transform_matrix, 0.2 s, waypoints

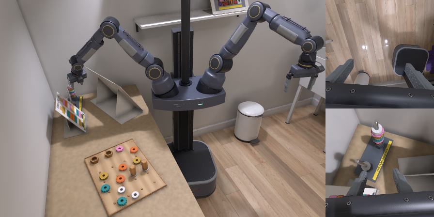R -76 -727 1005, -40 -31 -86, -61 79 0, 54. L 387 497 1120, 0 0 -100, 0 -100 0, 110. Base. Camera 1331 -228 1730, -82 4 -57, 8 100 -5
right matrix: -0.683 -0.615 -0.395 -0.076 -0.530 0.789 -0.311 -0.727 0.503 -0.003 -0.864 1.005; gripper: 0.054
left matrix: 1.000 0.000 -0.001 0.387 0.000 -1.000 0.000 0.497 -0.001 0.000 -1.000 1.120; gripper: 0.110
base: 0.000 0.000 0.000

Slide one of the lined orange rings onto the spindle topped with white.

right matrix: -0.678 -0.621 -0.393 -0.033 -0.536 0.784 -0.313 -0.693 0.503 -0.001 -0.865 0.999
left matrix: 1.000 0.000 -0.001 0.387 0.000 -1.000 -0.001 0.497 -0.001 0.001 -1.000 1.120
